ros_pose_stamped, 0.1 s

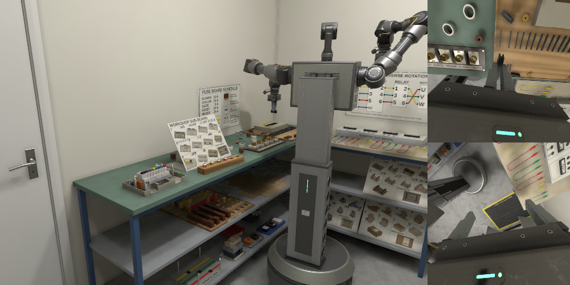R 418 -259 531, 0 0 -100, 90 -44 0, 110. L 460 480 230, 0 0 -100, 96 -29 0, 9. Base. Camera -1950 -487 635, 82 52 -25, 53 -84 -1
right_pose: {position: {x: 0.4180, y: -0.2595, z: 0.5309}, orientation: {x: -0.847, y: -0.531, z: 0.002, w: 0.001}}
right_gripper: {position: 0.1100}
left_pose: {position: {x: 0.4602, y: 0.4796, z: 0.2301}, orientation: {x: 0.803, y: 0.596, z: 0.002, w: 0.001}}
left_gripper: {position: 0.0087}
base: {forward: 0.0000, left: 0.0000, turn_left: 0.000}

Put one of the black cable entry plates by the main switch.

right_pose: {position: {x: 0.4180, y: -0.2592, z: 0.5309}, orientation: {x: -0.847, y: -0.531, z: 0.001, w: 0.001}}
left_pose: {position: {x: 0.4602, y: 0.4799, z: 0.2299}, orientation: {x: 0.803, y: 0.595, z: 0.002, w: 0.001}}
left_gripper: {position: 0.0000}
base: {forward: -0.0032, left: 0.0000, turn_left: 0.001}
